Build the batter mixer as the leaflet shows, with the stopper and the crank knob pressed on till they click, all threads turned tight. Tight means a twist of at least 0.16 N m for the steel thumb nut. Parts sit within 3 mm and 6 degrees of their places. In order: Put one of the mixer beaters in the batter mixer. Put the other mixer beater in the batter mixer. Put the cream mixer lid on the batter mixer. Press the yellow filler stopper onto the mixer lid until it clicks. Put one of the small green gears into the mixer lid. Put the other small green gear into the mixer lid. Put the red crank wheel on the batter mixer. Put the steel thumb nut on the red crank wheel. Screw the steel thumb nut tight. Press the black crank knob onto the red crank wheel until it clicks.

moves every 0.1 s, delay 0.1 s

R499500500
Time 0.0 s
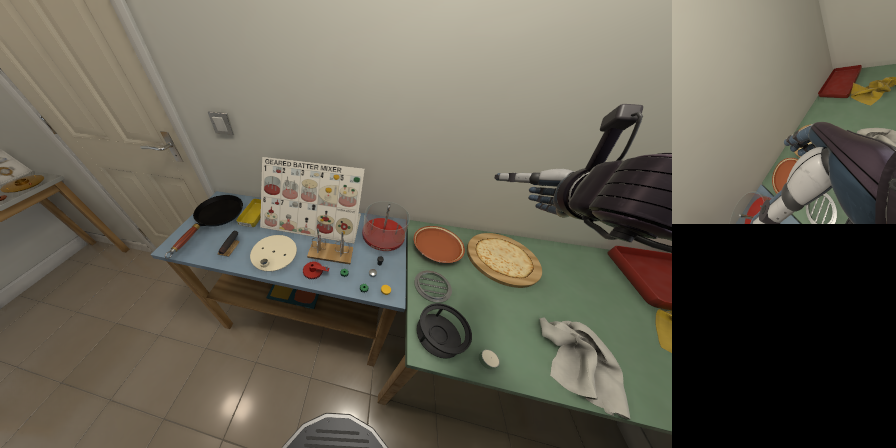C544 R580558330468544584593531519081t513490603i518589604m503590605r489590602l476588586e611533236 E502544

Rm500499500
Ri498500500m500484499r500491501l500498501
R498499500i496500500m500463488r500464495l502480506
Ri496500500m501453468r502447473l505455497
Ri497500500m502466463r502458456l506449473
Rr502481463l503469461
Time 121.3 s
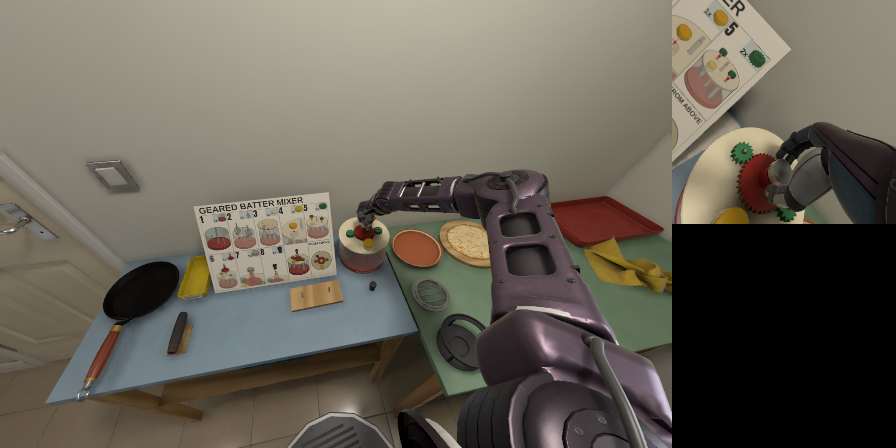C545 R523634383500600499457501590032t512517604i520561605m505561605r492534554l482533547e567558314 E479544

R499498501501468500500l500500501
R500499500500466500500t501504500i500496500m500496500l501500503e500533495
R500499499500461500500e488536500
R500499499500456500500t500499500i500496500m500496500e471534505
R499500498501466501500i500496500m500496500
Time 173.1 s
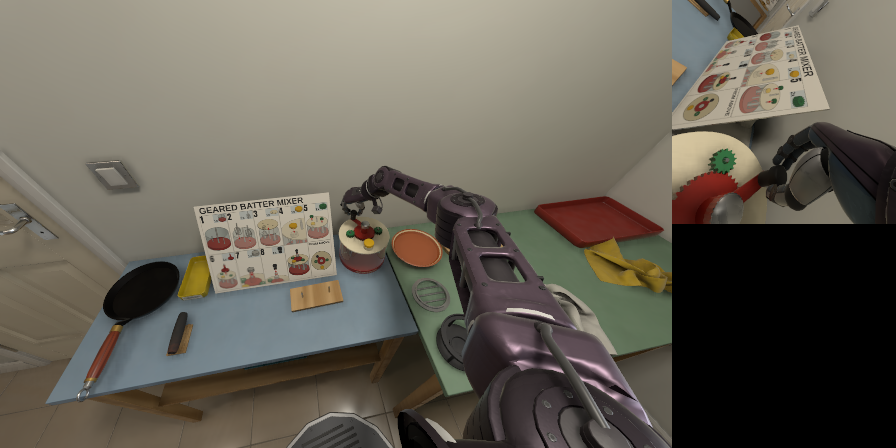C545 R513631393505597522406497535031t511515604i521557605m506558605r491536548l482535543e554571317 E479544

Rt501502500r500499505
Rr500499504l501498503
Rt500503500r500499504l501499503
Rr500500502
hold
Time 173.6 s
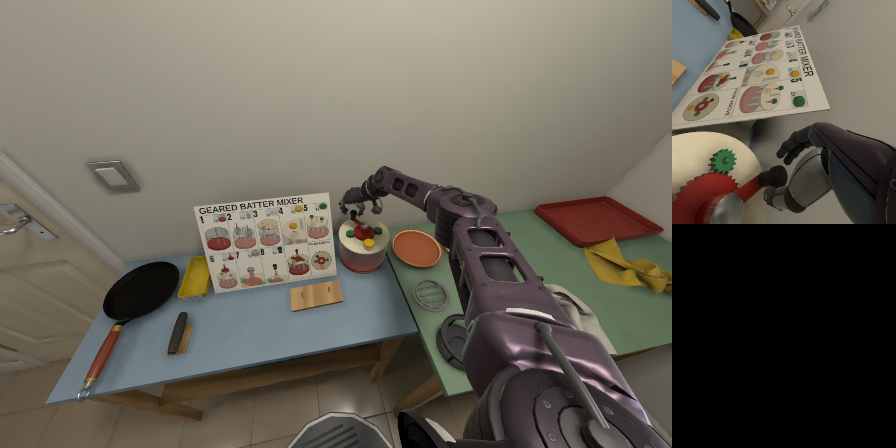C545 R513631393505597522406497535035t512516604i520563605m506562605r492534555l482533549e554571317 E479544

Rr500500501l500500501
R499497498
R500487498
R500475497t500493500i500507500m500507500
R501465489t500487500i500513500m500513500
R503461479
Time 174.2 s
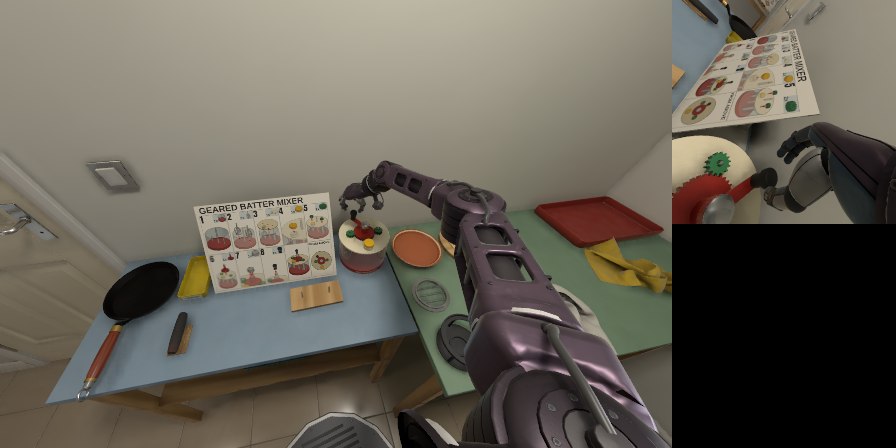C545 R513625392505597522406497535042t512513604i520567605m506566605r492534556l482532550e556568317 E479544

R506463465
R508469454e547473479
R509477446e546478473
R509484444e542484471
R508491447
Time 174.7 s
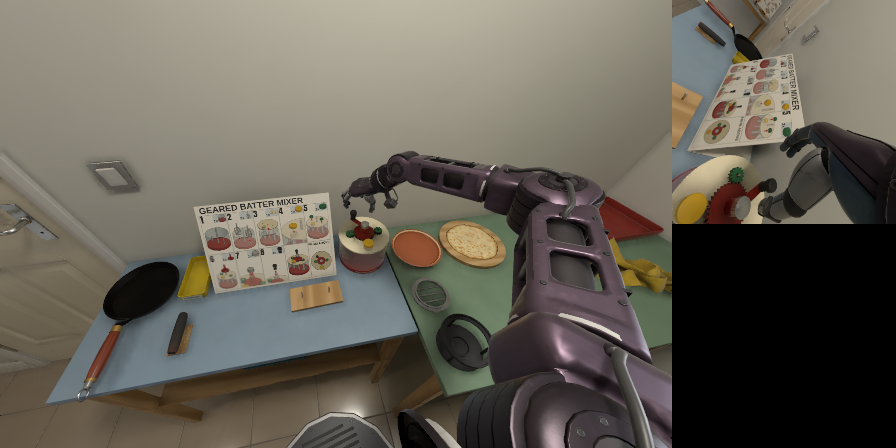C545 R516610373505597523406497535060t512503604i520575605m506575605r492534556l482532550e576555309 E479544

R507497453
R504504466
R502508480
R500507491
hold
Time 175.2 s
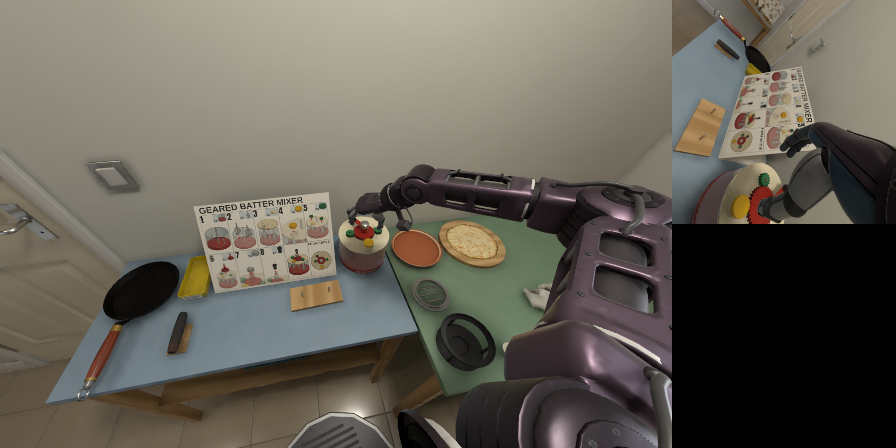C545 R519610356505597522406497535060t512503604i520575605m506575605r492534556l482532550e589554298 E479544

hold
hold
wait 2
R499500500
hold
R499501500
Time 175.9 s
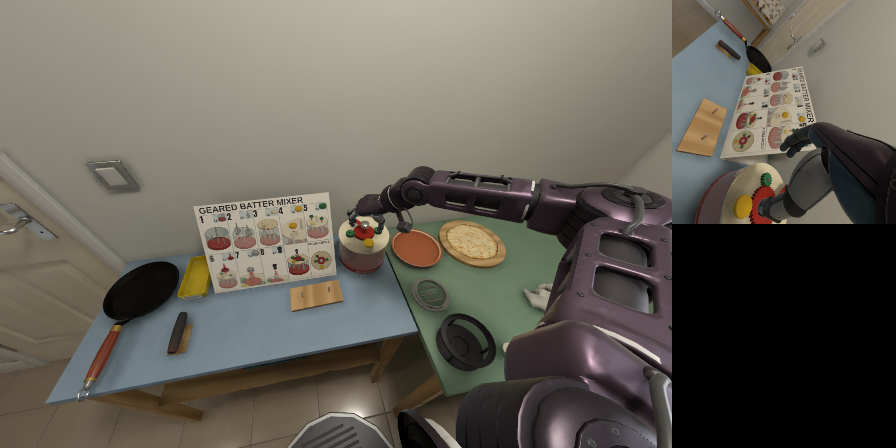C545 R519611356505597522406497535060t512503604i520575605m506575605r492534556l482532550e588554298 E479544

hold
hold
hold
hold
hold
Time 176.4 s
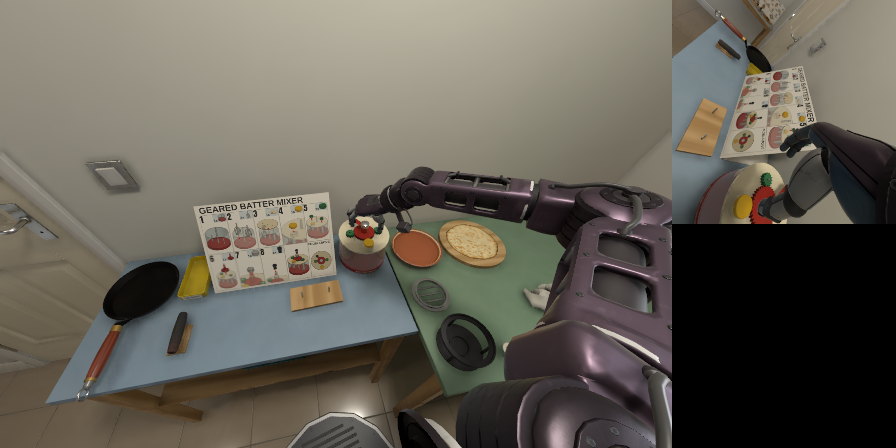C545 R519611356505597522406497535060t512503604i520575605m506575605r492534556l482532550e588554298 E479544

hold
hold
hold
hold
hold
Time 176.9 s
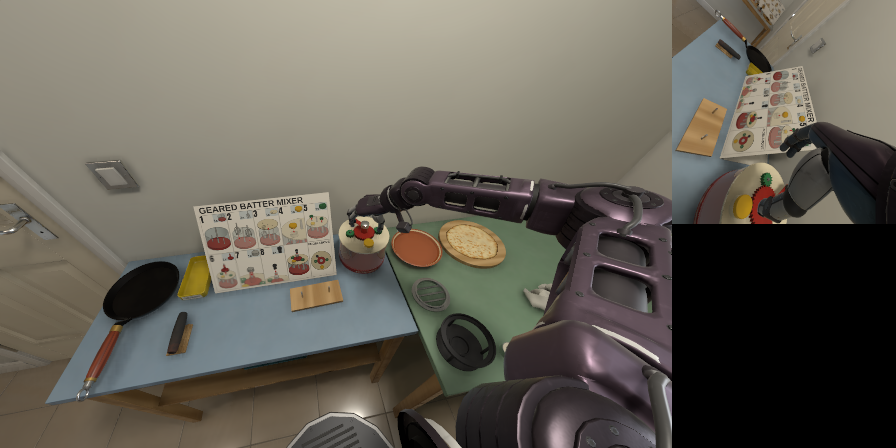C545 R519611356505597522406497535060t512503604i520575605m506575605r492534556l482532550e588554298 E479544

done
